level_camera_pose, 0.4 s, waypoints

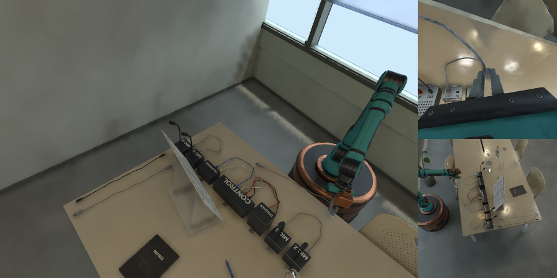R 677 1092 647, -16 87 -47, 94 -1 -33, 15. Base. Camera 1929, 5 71 71, 100 -7 0
R669773412484587453594499467015 B500500500

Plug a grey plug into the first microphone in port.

R629776397462586467566500425000
